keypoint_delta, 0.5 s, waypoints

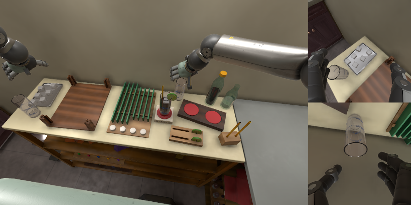R 148 533 598, -9 83 55, -99 -2 -13, 77, tips 0 -48 145, 23 47 147, 0 47 147, -23 47 147. L -595 456 552, -52 71 48, 77 15 62, 126, tips 0 76 145, 23 -74 147, 0 -74 147, -23 -74 147. Base. Head 8 52. Camera 722, 0 79 61, 100 0 0

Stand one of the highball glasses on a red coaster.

R503569495510494504501500503t500499500i500500500m500500500r500500500 L502499500500499499500499499 B500500500 E501500
